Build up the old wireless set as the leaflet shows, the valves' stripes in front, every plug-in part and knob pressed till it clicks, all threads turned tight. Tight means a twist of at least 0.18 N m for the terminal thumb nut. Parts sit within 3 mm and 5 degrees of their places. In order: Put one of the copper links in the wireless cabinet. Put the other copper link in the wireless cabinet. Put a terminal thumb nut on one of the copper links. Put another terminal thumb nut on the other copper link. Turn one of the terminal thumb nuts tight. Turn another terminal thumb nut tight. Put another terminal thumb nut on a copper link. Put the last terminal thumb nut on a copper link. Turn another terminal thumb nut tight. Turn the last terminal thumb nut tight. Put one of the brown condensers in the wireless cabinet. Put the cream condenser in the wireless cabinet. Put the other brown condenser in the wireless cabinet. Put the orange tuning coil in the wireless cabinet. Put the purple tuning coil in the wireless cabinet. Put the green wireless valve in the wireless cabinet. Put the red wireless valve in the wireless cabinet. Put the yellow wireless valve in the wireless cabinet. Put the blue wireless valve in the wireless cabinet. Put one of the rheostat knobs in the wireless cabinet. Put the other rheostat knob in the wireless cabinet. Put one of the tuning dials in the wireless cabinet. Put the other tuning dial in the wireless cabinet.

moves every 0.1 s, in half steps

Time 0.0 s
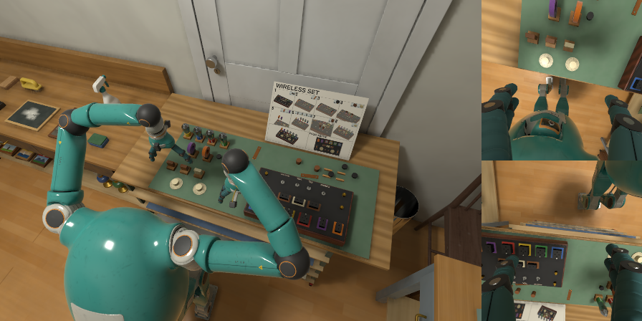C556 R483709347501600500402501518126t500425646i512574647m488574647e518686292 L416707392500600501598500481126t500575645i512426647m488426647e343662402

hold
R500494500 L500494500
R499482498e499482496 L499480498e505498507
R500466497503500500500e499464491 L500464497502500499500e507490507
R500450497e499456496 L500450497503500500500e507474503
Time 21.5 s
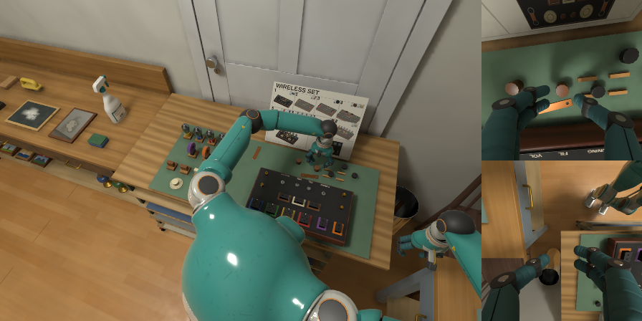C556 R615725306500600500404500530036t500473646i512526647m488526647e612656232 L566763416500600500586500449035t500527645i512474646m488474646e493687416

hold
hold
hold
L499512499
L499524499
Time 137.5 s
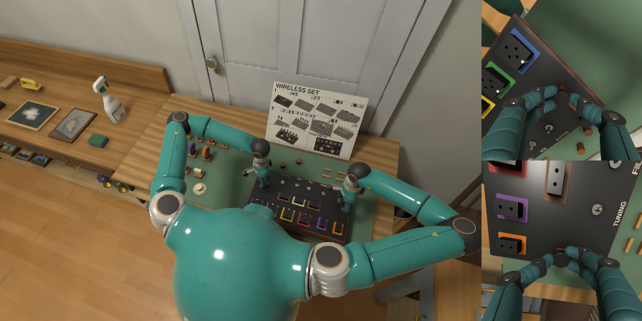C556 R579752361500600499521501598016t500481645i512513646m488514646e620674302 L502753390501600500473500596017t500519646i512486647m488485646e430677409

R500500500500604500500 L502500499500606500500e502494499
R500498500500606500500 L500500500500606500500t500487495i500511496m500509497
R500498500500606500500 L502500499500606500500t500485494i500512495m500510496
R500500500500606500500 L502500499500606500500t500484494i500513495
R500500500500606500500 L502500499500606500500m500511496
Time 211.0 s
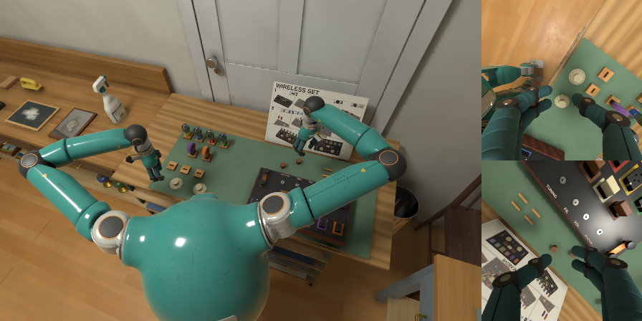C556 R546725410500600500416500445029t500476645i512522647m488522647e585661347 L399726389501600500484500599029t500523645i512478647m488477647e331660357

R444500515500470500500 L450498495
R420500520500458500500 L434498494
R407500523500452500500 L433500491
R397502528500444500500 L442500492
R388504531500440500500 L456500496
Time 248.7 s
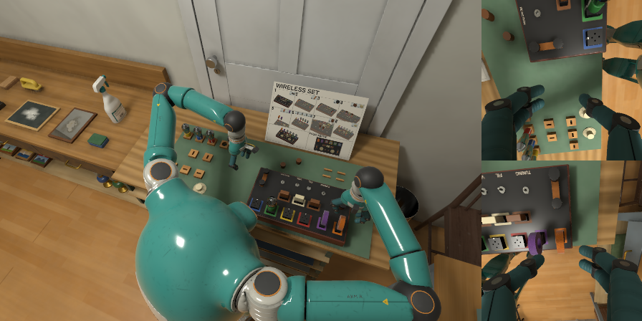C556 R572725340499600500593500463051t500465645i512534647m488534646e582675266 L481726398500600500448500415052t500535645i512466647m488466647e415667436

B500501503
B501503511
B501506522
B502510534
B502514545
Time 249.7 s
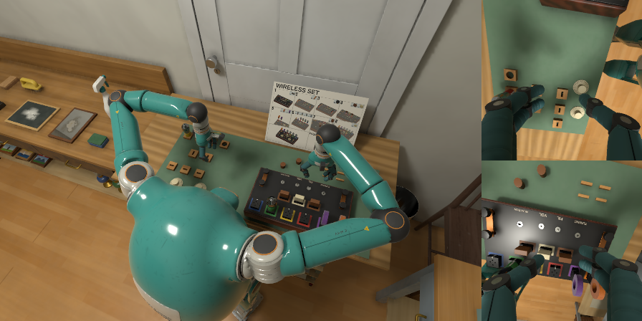C556 R549725383499600499600501493051t500465645i512534647m488534646e580675316 L444726412500600500476500403052t500535645i512466647m488466647e371667429

L498500501 B503523578
B503523578
B502522576
B502521571
B502518563
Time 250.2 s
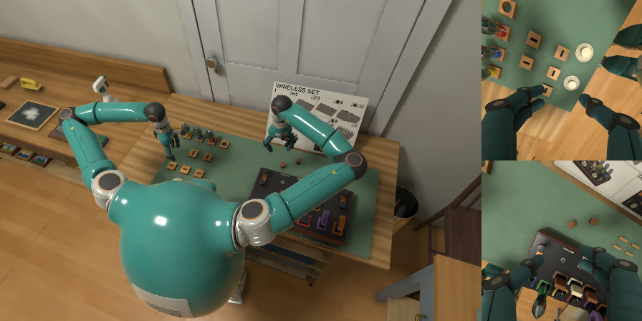C556 R516725416500600499598500521051t500465645i512534647m488534646e565675360 L407726414500600500504500400052t500535645i512466647m488466647e332667409

B503516556
B502513546
B502511536
B501507525
B501504513
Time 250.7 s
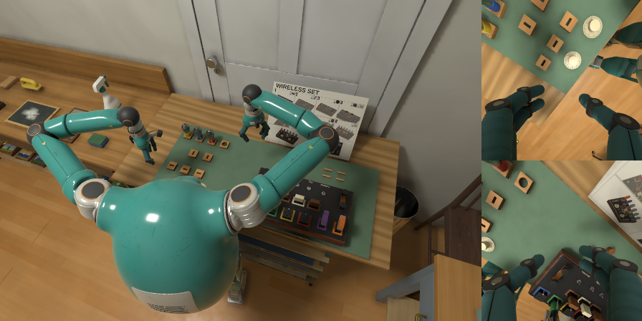C556 R494725430500600499593500537052t500465645i512534647m488534646e551675383 L386726411500600500520500402052t500535645i512466647m488466647e313667394

hold
hold
hold
hold
hold
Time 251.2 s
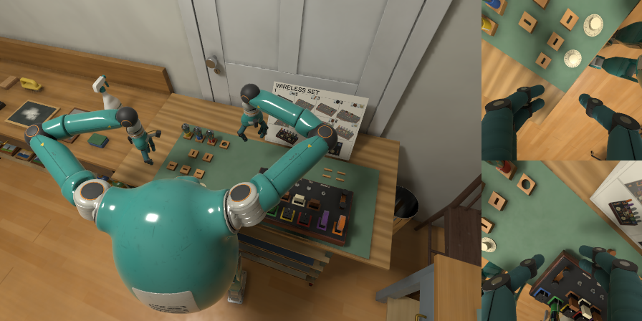C556 R493725430500600499593500537052t500465645i512534647m488534646e550675383 L386726411500600500521500402052t500535645i512466647m488466647e312667393

R477500515500516500500 L480498501
R452502531500532500500 L462498504
R430502544500544500500 L456500504500500498500
R417502553500552500500 L462500504
R407506559500560498500 L478500501
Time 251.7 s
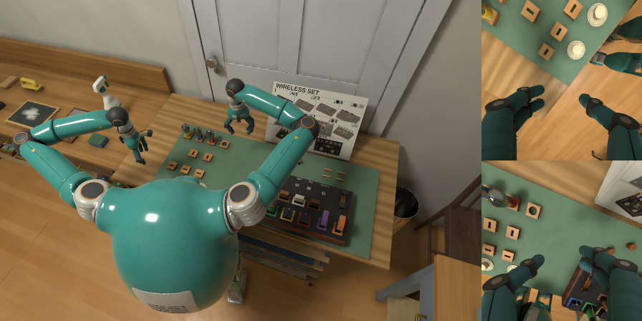C556 R477726441500600499600500502052t500465645i512534647m488534646e539677395 L377725411501600500521500402052t500535645i512466647m488466647e306667386

R399510564500566498500
R396514568502568500500 L500500500
R396518568502570500500
R399526564502568500500
R407534559502564500500
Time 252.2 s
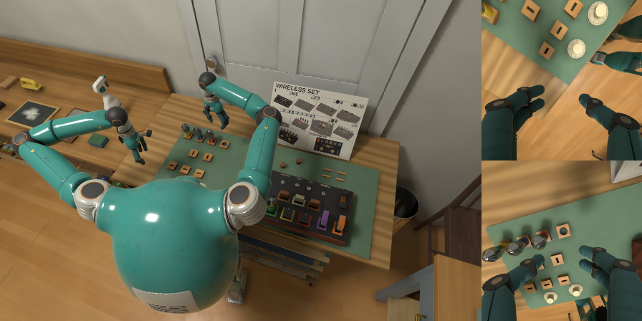C556 R449731458500600498582499442052t500465645i512534647m488534646e509679410 L377725411501600500521500402052t500535645i512466647m488466647e306666385

R425542548502556500500
R444550537502548500500
R467552522502536500500
R486546509502524500500
R498528504
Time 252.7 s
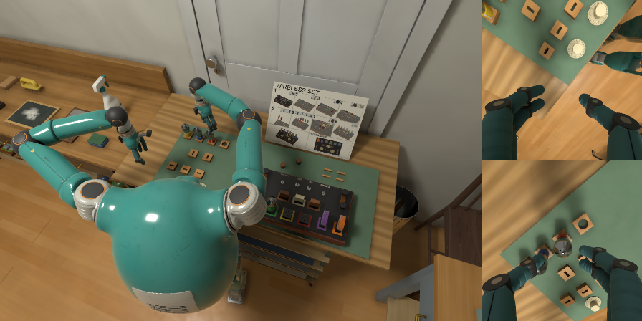C556 R438743465500600499557499418052t500465645i512534647m488534646e491685413 L377725411501600500521500402052t500535645i512466647m488466647e306666385

hold
R500502500502500500500
hold
R500500500
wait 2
R500498500
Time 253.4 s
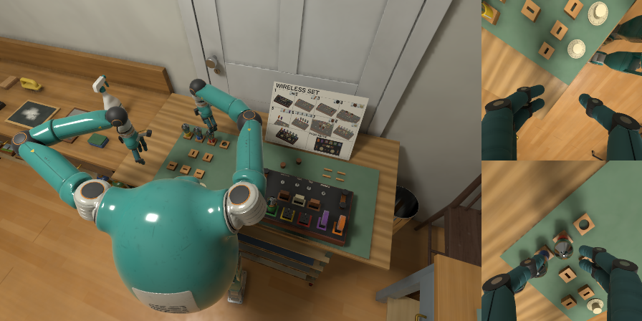C556 R439744465500600500557500418052t500465645i512534647m488534646e492685413 L377725411501600500521500402052t500535645i512466647m488466647e306666385

hold
hold
hold
R498514496
R498532492
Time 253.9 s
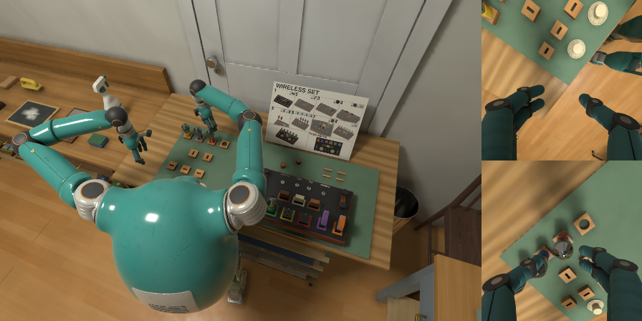C556 R438745465500600500557500418052t500465645i512534647m488534646e492686413 L377725411501600500521500402052t500535645i512466647m488466647e306666385

R498554492
R500566496
R500572498
R500568500
R500554500
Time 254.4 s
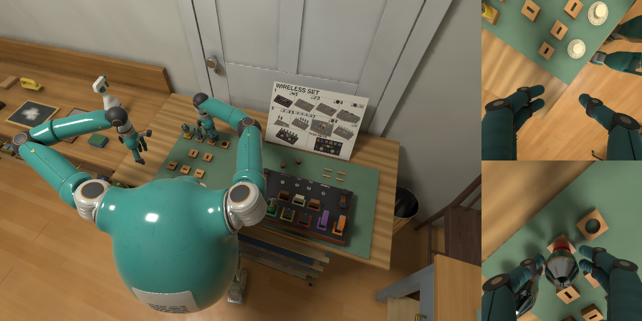C556 R438763464500600499557500418052t500465645i512534647m488534646e491695412 L377725411501600500521500402052t500535645i512466647m488466647e306666385

R500540500
R500520500
hold
hold
Rt500504500i500496500m500496500
Ri500495500m500495500
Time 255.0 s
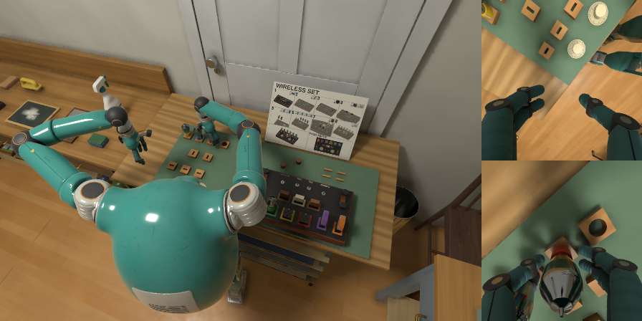C556 R438766464500600500557500418051t500466645i512533647m488533647e490697411 L377725411501600500521500402052t500535645i512466647m488466647e306666385

Rt500504500i500495500
Rt500504500i500495500m500495500
Rt500504500i500495500m500495500
Rt500504500i500495500m500495500
Rt500504500i500495500m500495500
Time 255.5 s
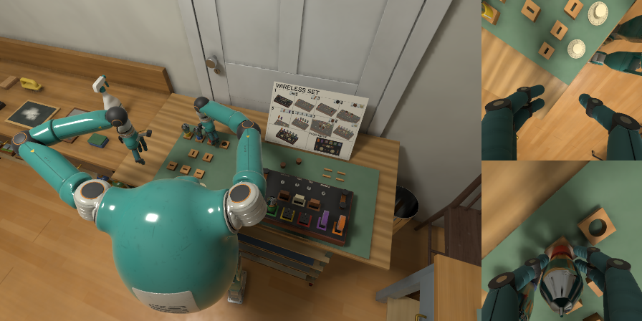C556 R438766464500600500557500418037t500472645i512525647m488526647e490697411 L377725411501600500521500402052t500535645i512466647m488466647e306666385

Rt500504500i500495500m500495500
Rt500504500i500495500m500495500
Rt500504500i500495500m500495500
Rt500504500i500495500m500495500
Rt500499500i500499500m500495500
Rt500502499i500497499m500498499
Rt500508498i500494498m500495498
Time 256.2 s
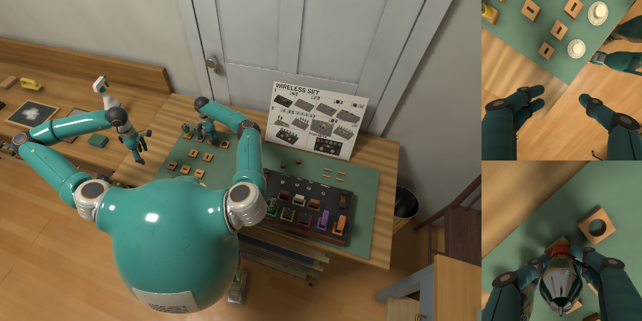C556 R438766464500600500557500418026t500476645i512519647m488519647e490697411 L377725411501600500521500402052t500535645i512466647m488466647e306666385

Rt500513496i500491497m500493497
Rt500509497i500494498m500495498
Rt500509497i500492497m500494498
hold
Rm500493498
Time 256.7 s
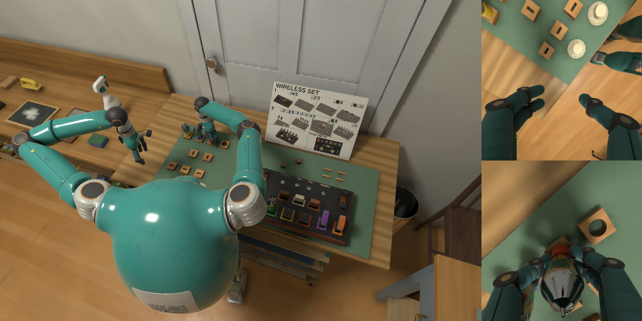C556 R438766464500600500557500418024t500478645i512519647m488519646e490697411 L377725411501600500521500402052t500535645i512466647m488466647e306666385

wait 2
Rt500510497
Rm500492498
Ri500491498
L502500504500496500500
Ri500491497 L509500524500476500500
R500496500t500511497m500492497 L521500547500454500500
R500480502 L530502566500436500500
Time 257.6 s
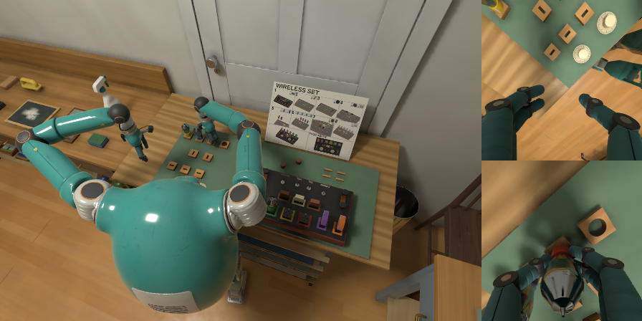C556 R438766464500600500557500418023t500478645i512518647m488518647e490697411 L379725416501600500537500407052t500535645i512466647m488466647e308667389

R502458502 L534502576500424502500e547504554
R504436500t500512496i500491497m500492497 L536502580500420502500
R506422496 L536504580500420500500
R515404487t500513496i500490497m500491497 L536506580500420500500
R527396479 L536506580502420500500
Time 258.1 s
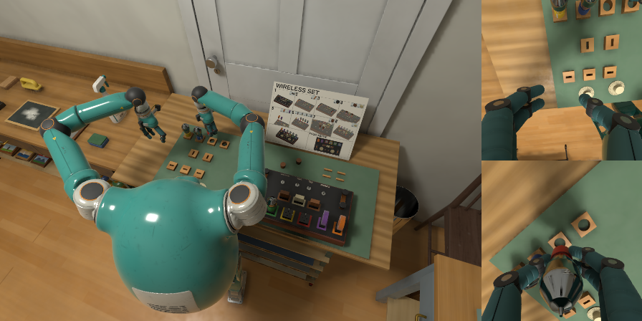C556 R440748463500600500557500418023t500478645i512518647m488518646e495688412 L389727438500600499590499456052t500535645i512466647m488466647e322670403

R546398467498500502500 L536508578502420500500
R564406456 L536512578502418500500
R581422446 L536514578500418500500
R591438437 L536518580500418500500
R594456433 L534524578502420502500
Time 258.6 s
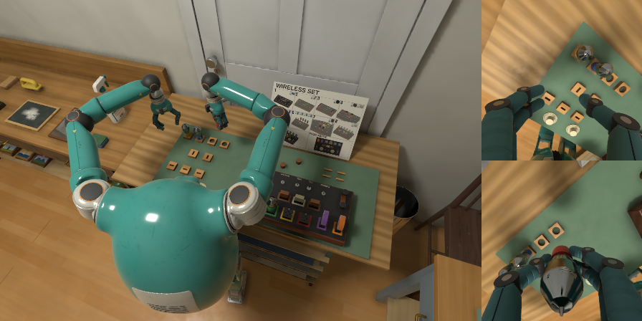C556 R458725450499600500557501418023t500478645i512518647m488518646e519676407 L398730459501600499595500530052t500535645i512466647m488466647e339673413

R595470435 L534530574502420502500
R585484441 L529540562502424500500
R573492448 L523548551502430500500
R556496459 L512550531502446500500
R540498470 L505544514502466500500
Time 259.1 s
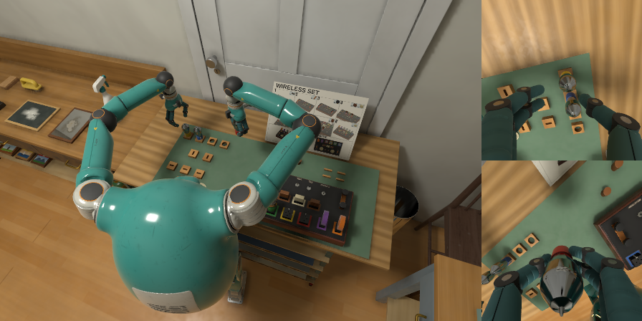C556 R478720436499600500557501418023t500478645i512518647m488518646e540673393 L405740474500600499560500580052t500535645i512466647m488466647e355679418

R523500485 L500528504502482500500
R508500496
R500500500
hold
L500500500
hold
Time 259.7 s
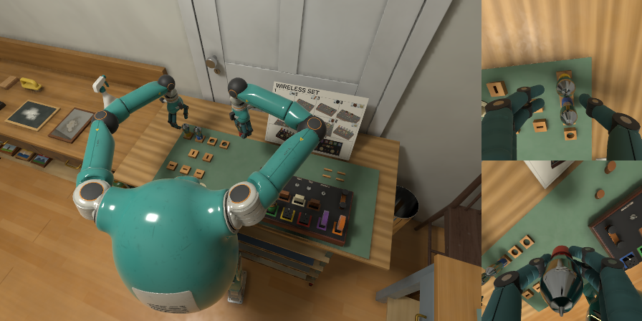C556 R482720433499600499557500418023t500478645i512518647m488518646e543673391 L406744475501600501550499587052t500535645i512466647m488466647e355681418

L502506504
L507520510
L507540512
L504560508
L500570502
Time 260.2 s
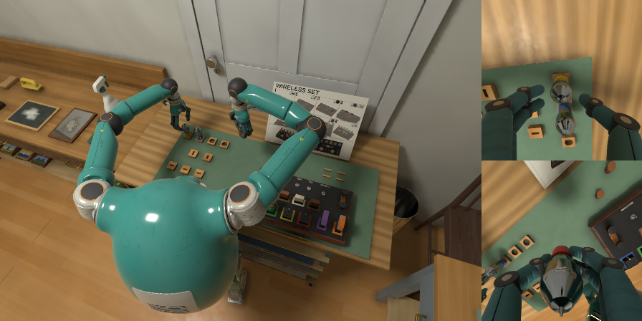C556 R482720433499600499557500418023t500478645i512518647m488518646e543673391 L407750477501600500550499586052t500535645i512466647m488466647e359685419

L500572500500502500500
L500562502
L502548500500500500500
L500530500
hold
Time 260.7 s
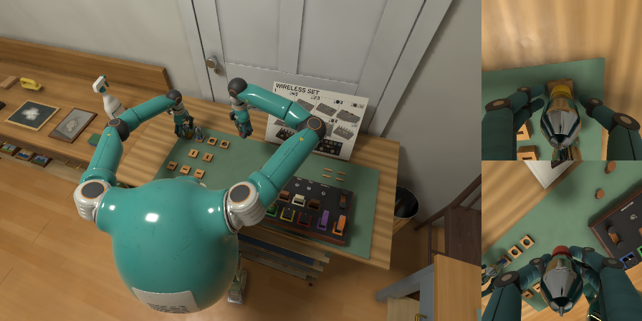C556 R482720433499600499557500418023t500478645i512518647m488518646e543673391 L407767477501600500551500586052t500535645i512466647m488466647e361693419

hold
hold
hold
Lt500496500i500504500m500505500
Lt500495500i500505500
Lt500495500i500505500m500506500
